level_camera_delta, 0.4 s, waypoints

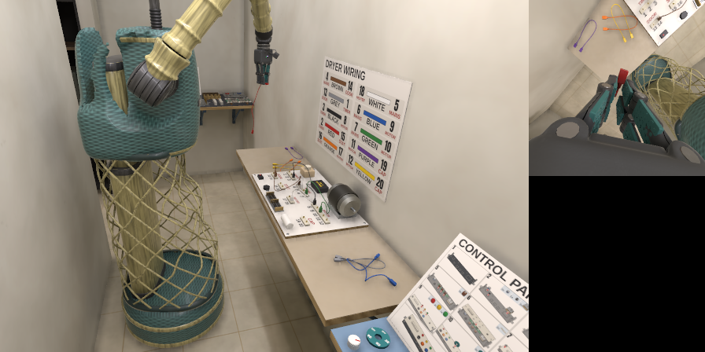R 2 314 1715, 1 100 -1, -72 0 -69, 11. Base. Camera 1589, 2 45 90, 100 -3 0

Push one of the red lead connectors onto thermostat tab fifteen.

R499502508501500500498 B500500500
